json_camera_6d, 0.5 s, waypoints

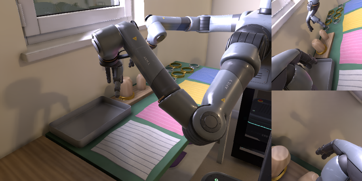R 19 -122 1188, 1 89 45, -70 -31 64, 96, tips 17 -13 122, 29 106 124, 6 107 125, -13 40 67. L -66 -14 821, 3 90 44, 5 44 -90, 96, tips 17 13 122, 29 -106 123, 6 -107 125, -18 -107 121. Base. Camera 1344, -3 -90 -43
{"right": {"position": [0.019, -0.122, 1.188], "rotation": [-0.714, 0.323, -0.621, -0.700, -0.314, 0.642], "gripper": 0.096, "thumb": [0.017, -0.013, 0.122], "index": [0.029, 0.106, 0.124], "middle": [0.006, 0.107, 0.125], "ring": [-0.013, 0.040, 0.067]}, "left": {"position": [-0.066, -0.014, 0.821], "rotation": [0.998, -0.046, 0.030, 0.047, 0.435, -0.899], "gripper": 0.096, "thumb": [0.017, 0.013, 0.122], "index": [0.029, -0.106, 0.123], "middle": [0.006, -0.107, 0.125], "ring": [-0.018, -0.107, 0.121]}, "base": [0.000, 0.000, 0.000]}

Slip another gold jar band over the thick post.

{"right": {"position": [0.155, -0.162, 1.314], "rotation": [-0.810, 0.276, -0.518, -0.586, -0.353, 0.729], "gripper": 0.096, "thumb": [0.017, -0.013, 0.122], "index": [0.029, 0.106, 0.124], "middle": [0.006, 0.107, 0.125], "ring": [-0.013, 0.040, 0.066]}, "left": {"position": [-0.066, -0.014, 0.821], "rotation": [0.998, -0.046, 0.030, 0.047, 0.435, -0.899], "gripper": 0.096, "thumb": [0.017, 0.013, 0.122], "index": [0.029, -0.106, 0.123], "middle": [0.006, -0.107, 0.125], "ring": [-0.018, -0.107, 0.121]}, "base": [0.000, 0.000, 0.000]}
